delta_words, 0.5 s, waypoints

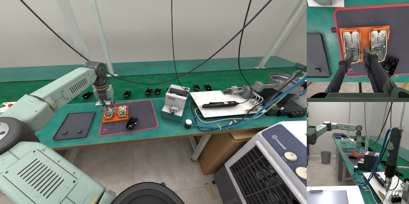R -257 471 480, 1 100 0, 99 -1 12, 27. Base. Camera 507, 0 66 75, 100 0 0

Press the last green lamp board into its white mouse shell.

R right 2 down 30 away 4 ccw 4 tipleft 1 B500500500
